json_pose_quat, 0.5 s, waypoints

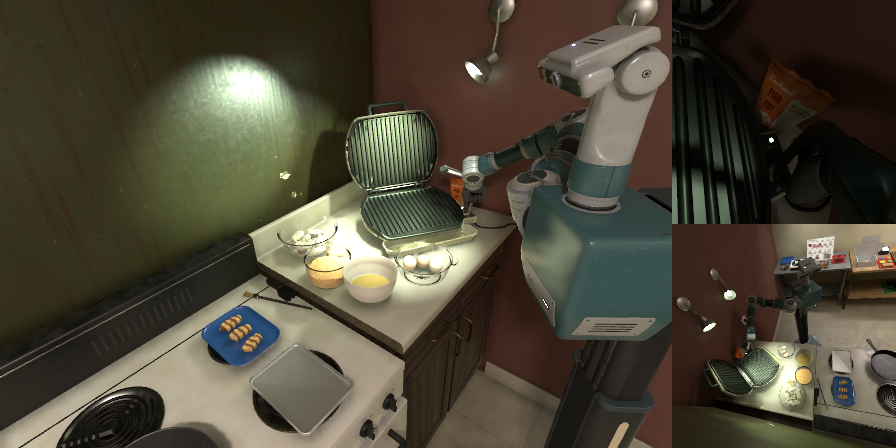R 53 -707 57, 7 1 -100, -46 -88 -4, 0, tips 15 38 124, 17 54 125, 6 44 65, -10 41 57, -21 40 52. Base. Camera 395 557 714, 11 -87 -49, -99 -9 -7
{"arm": {"position": [0.053, -0.707, 0.057], "rotation": [0.012, -0.970, 0.240, -0.035], "gripper": 0.000, "thumb": [0.015, 0.038, 0.124], "index": [0.017, 0.054, 0.125], "middle": [0.006, 0.044, 0.065], "ring": [-0.010, 0.041, 0.057], "little": [-0.021, 0.040, 0.052]}, "base": [0.000, 0.000, 0.000]}

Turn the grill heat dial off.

{"arm": {"position": [0.052, -0.706, 0.056], "rotation": [-0.040, -0.998, -0.041, -0.031], "thumb": [0.021, 0.077, 0.101], "index": [0.024, 0.017, 0.099], "middle": [0.006, 0.045, 0.063], "ring": [-0.011, 0.042, 0.057], "little": [-0.021, 0.041, 0.051]}}
